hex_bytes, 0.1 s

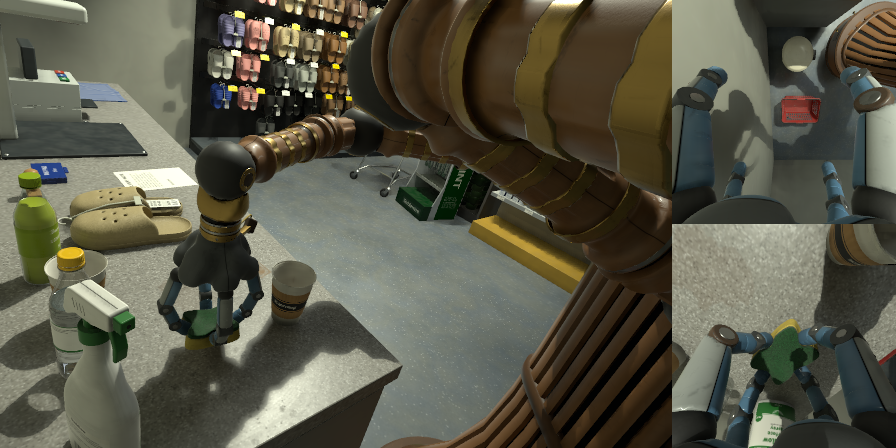R -111 498 522, 0 100 0, 48 0 -88, 50, tips 0 -35 177, 40 0 178, 0 34 177, -40 0 178. L 143 265 -15, 0 100 0, 11 0 99, 195, tips 0 110 179, 110 0 179, 0 -110 179, -110 0 179. Camera 1475, 10 45 89, 98 -22 0

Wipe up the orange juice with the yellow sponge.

82A90E824800800800D2D8008008008008008008008008008008008007FF7FF800800800800000800800800800800800800800800800800800
